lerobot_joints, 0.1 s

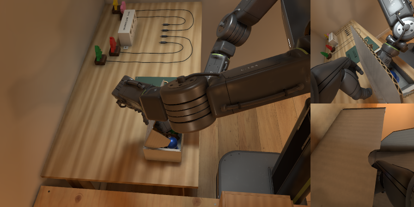R joints 32 3 -90 59 -39 -56 46, 499 28 59, 65 -46 -61, 61 79 6, 1, tips 12 29 105, 13 48 106, 6 37 56, -8 34 50, -18 34 45. L joints 84 22 -122 71 121 -43 -51, 518 88 187, -12 25 -96, -6 96 26, 25, tips 12 -13 104, 12 -66 105, 5 -37 62, -8 -34 56, -18 -33 50. Torso joints 933. Base. Camera 344 646 983, 15 -61 -78, -99 -12 -10
{"right_j1.pos": 31.7, "right_j2.pos": 3.3, "right_j3.pos": -90.5, "right_j4.pos": 59.4, "right_j5.pos": -39.1, "right_j6.pos": -56.1, "right_j7.pos": 45.5, "right_grip.pos": 1, "right_thumb_x.pos": 12.4, "right_thumb_y.pos": 29.5, "right_thumb_z.pos": 104.8, "right_index_x.pos": 13.2, "right_index_y.pos": 48.4, "right_index_z.pos": 106.0, "right_middle_x.pos": 5.6, "right_middle_y.pos": 37.1, "right_middle_z.pos": 56.2, "right_ring_x.pos": -8.4, "right_ring_y.pos": 34.2, "right_ring_z.pos": 50.1, "right_little_x.pos": -18.3, "right_little_y.pos": 34.5, "right_little_z.pos": 44.8, "left_j1.pos": 83.6, "left_j2.pos": 21.6, "left_j3.pos": -122.3, "left_j4.pos": 70.6, "left_j5.pos": 121.4, "left_j6.pos": -43.3, "left_j7.pos": -51.5, "left_grip.pos": 32, "left_thumb_x.pos": 12.5, "left_thumb_y.pos": -13.1, "left_thumb_z.pos": 104.2, "left_index_x.pos": 12.1, "left_index_y.pos": -65.5, "left_index_z.pos": 104.9, "left_middle_x.pos": 5.3, "left_middle_y.pos": -36.8, "left_middle_z.pos": 62.5, "left_ring_x.pos": -7.9, "left_ring_y.pos": -33.9, "left_ring_z.pos": 55.7, "left_little_x.pos": -18.1, "left_little_y.pos": -33.0, "left_little_z.pos": 49.7, "t1.pos": 933.0, "forward.pos": 0.0, "left.pos": 0.0, "turn_left.pos": 0.0}

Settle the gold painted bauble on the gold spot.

{"right_j1.pos": 31.8, "right_j2.pos": 3.5, "right_j3.pos": -90.4, "right_j4.pos": 59.9, "right_j5.pos": -38.8, "right_j6.pos": -56.3, "right_j7.pos": 45.1, "right_grip.pos": 0, "right_thumb_x.pos": 13.4, "right_thumb_y.pos": 36.4, "right_thumb_z.pos": 102.4, "right_index_x.pos": 14.2, "right_index_y.pos": 41.0, "right_index_z.pos": 103.7, "right_middle_x.pos": 5.6, "right_middle_y.pos": 37.1, "right_middle_z.pos": 56.8, "right_ring_x.pos": -8.5, "right_ring_y.pos": 33.4, "right_ring_z.pos": 50.9, "right_little_x.pos": -17.9, "right_little_y.pos": 34.0, "right_little_z.pos": 45.1, "left_j1.pos": 83.6, "left_j2.pos": 21.6, "left_j3.pos": -122.3, "left_j4.pos": 70.6, "left_j5.pos": 121.4, "left_j6.pos": -43.3, "left_j7.pos": -51.5, "left_grip.pos": 31, "left_thumb_x.pos": 12.3, "left_thumb_y.pos": -12.7, "left_thumb_z.pos": 104.2, "left_index_x.pos": 12.1, "left_index_y.pos": -65.5, "left_index_z.pos": 104.9, "left_middle_x.pos": 5.2, "left_middle_y.pos": -36.8, "left_middle_z.pos": 62.6, "left_ring_x.pos": -8.0, "left_ring_y.pos": -33.9, "left_ring_z.pos": 55.9, "left_little_x.pos": -17.6, "left_little_y.pos": -32.8, "left_little_z.pos": 49.3, "t1.pos": 933.0, "forward.pos": 0.2, "left.pos": 0.1, "turn_left.pos": 0.0}
